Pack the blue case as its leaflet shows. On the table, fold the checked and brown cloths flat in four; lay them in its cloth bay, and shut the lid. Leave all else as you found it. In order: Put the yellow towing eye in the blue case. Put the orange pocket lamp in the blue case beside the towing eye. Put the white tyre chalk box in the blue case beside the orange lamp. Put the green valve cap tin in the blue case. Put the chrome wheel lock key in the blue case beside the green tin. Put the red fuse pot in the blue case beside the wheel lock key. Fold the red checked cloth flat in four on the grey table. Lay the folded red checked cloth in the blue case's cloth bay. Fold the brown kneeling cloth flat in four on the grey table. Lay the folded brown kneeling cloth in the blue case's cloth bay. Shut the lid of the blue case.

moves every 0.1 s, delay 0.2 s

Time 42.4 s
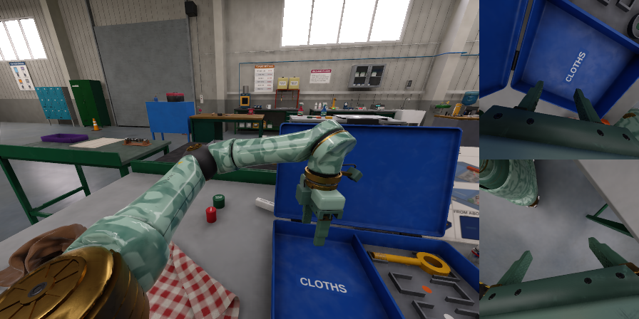C520 R596574192500600500573500568110e588544125 L544577331500600501501501400059e476539351 E556520

B497500510
B497499509
B498499508
B498500508
B498500509
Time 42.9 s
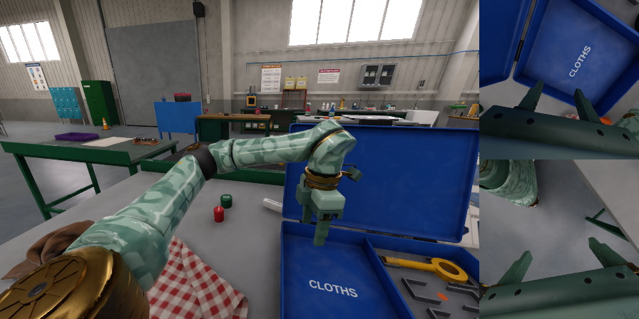C520 R596574192500600500573500568110e588544125 L544577331500600501501501400059e476539352 E556520

B497500509
B497499508
B498499507
B498500507
B498500507
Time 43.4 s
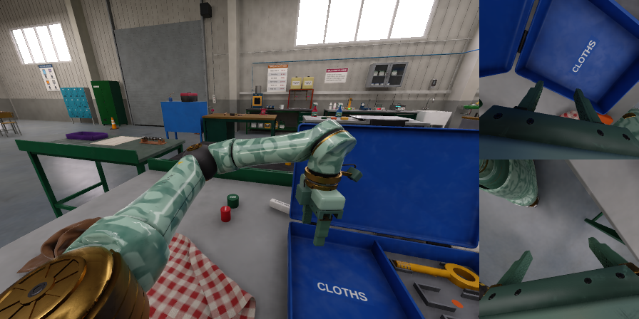C520 R596574192500600500573500568110e589544125 L544577331500600501501501400059e476539352 E556520

B498500506
B499500506
B499500505
B499500505
B499500504
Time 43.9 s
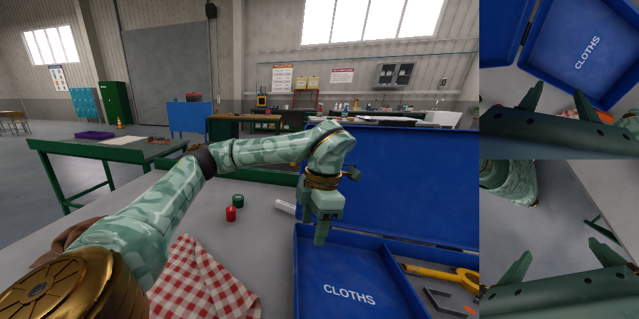C520 R596574192500600500573500568110e589544125 L544577331500600501501501400059e476539351 E556520

B499500504
hold
B499500502
B499500502
hold
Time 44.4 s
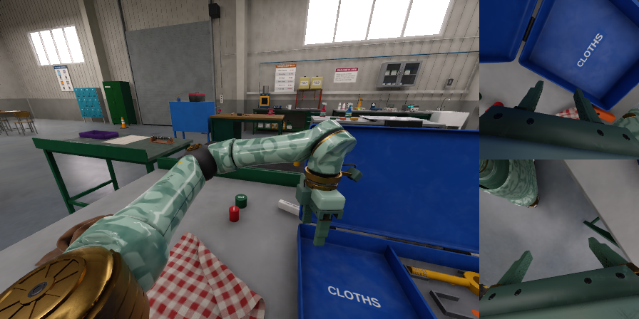C520 R596574192500600500573500568110e589544125 L544577331500600501501501400059e476539351 E556520

B500499502
B497499511
B492499528
B488498545
B485497554
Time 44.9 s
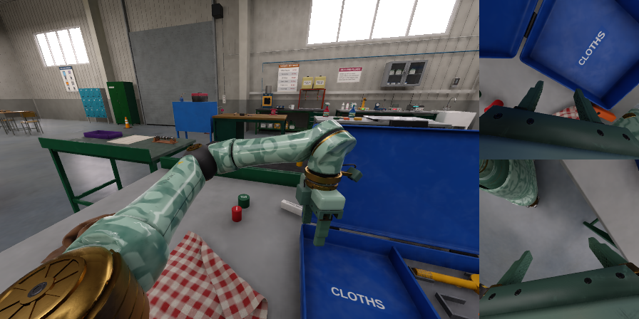C520 R596574192500600500573500568110e588544125 L543577331500600501501501400059e475539352 E556520

B486497552
B489498540
B494499520
hold
hold
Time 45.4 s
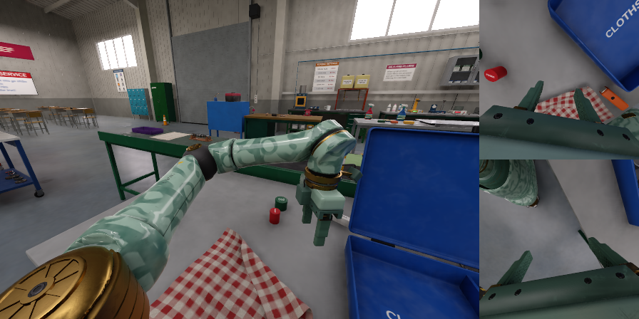C520 R596573192500600500573500568110e589544125 L544577331500600500501500400059e476539351 E556520

hold
hold
hold
hold
hold
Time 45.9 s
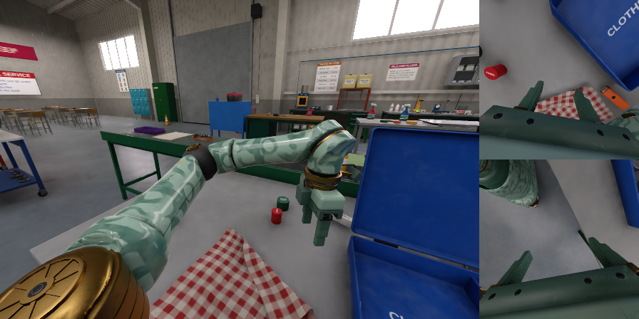C520 R596574192500600500573500568110e589544125 L544577331500600501501501400059e476539351 E556520

E489503
E466509
E433518
E400526
E372533
E352538
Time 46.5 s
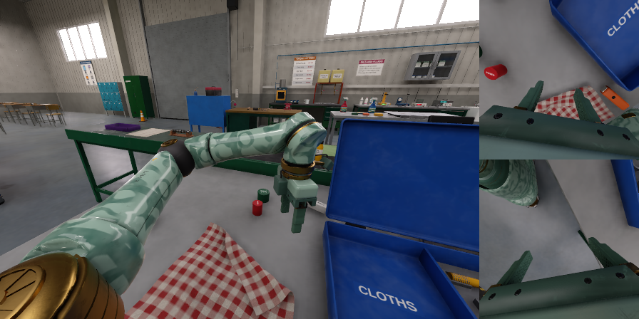C523 R601572214500600500556500583110e609542147 L520576338500600501523501403059e449538344 E544524

E342541
E344540
E358537
E382531
E413523
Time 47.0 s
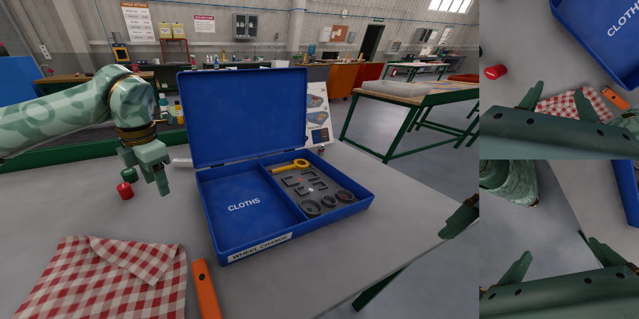C535 R581568292500600500481500598110e633538250 L435571322500600500585501447059e382533276 E499535

E448513
hold
hold
hold
hold
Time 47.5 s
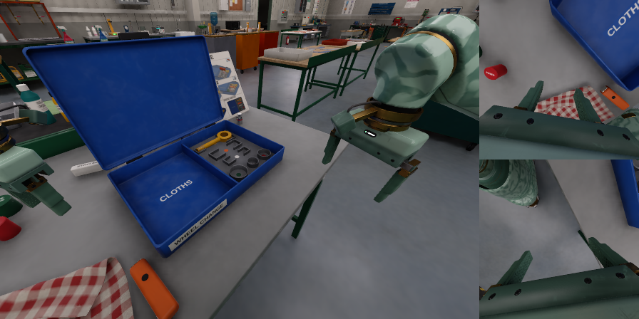C539 R558566314500600500453500588110e621536290 L410570299499600500597501475059e373532239 E481540

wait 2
L506500497500496500500
L514501493500491500500
L521503490500487500500
L526504488500484500500
L528504487500483500500
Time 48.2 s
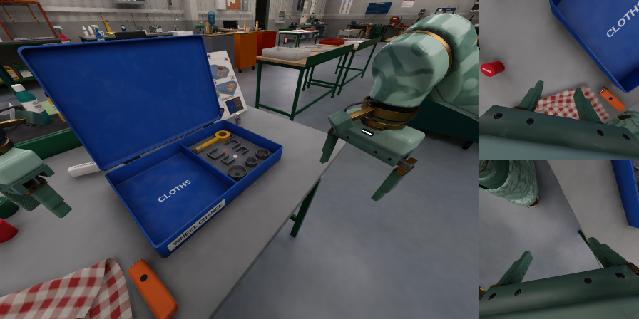C539 R558566314500600500452500588110e621536290 L414570297499600500599501484059e373533239 E481540

L528504486500482499500
L528504486500482499500
L529504486500482500500
L529504487500482500500
L529504487499482499500
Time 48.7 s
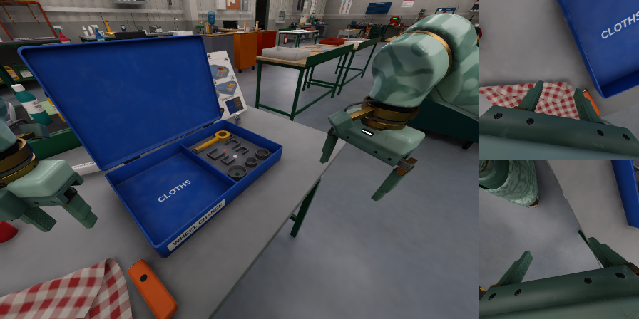C539 R558566314500600500452500588110e621536290 L426572291500600500599500512059e375536243 E481540

L529504486499481499500
L528504486500481500500
L528504487500482500500
L529504487500482499497
L529504487500482499497
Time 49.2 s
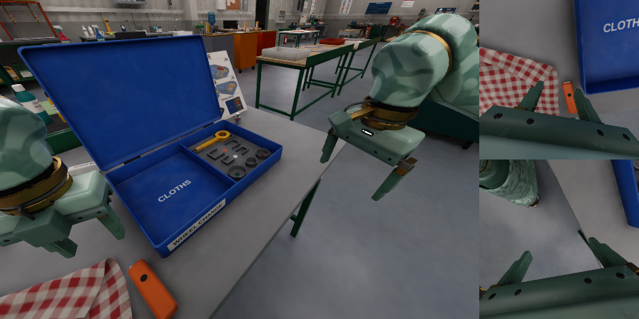C539 R558566314500600500452500588110e621536290 L443575283499600500588500547059e382542254 E481540

L528504486500482500500e517504519
L527505487500482500500e517503518
L524507489500484499500e516504515
L516513492499489499500e510507508
L508517495
